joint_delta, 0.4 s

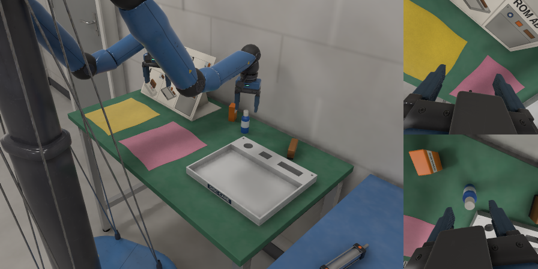R joints 21 26 72 0 -99 -26, 558 -398 122, -1 0 -100, 9 -100 0, 68. L joints -26 26 84 0 -110 26, 532 -2 183, 0 0 -100, 0 -100 0, 94. Torso joints 780. Base. Camera -649 -714 766, 78 33 -53, 39 -92 -1

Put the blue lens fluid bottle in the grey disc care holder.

R496510393501599503490 L501500500500500500500 B500500500
